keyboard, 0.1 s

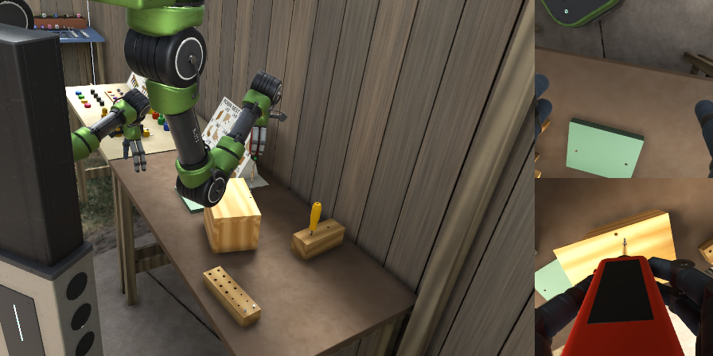R 28 588 1269, -1 100 -2, 8 -2 -100, 35, tips 0 -26 144, 12 26 146, -12 26 146. L -403 737 1370, 5 99 -12, -59 13 80, 125, tips 0 72 146, 12 -70 147, -12 -70 147. Base. Camera 1781, 5 48 88, 99 -11 0

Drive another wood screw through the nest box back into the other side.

R> a1 f4 x15 L> x1
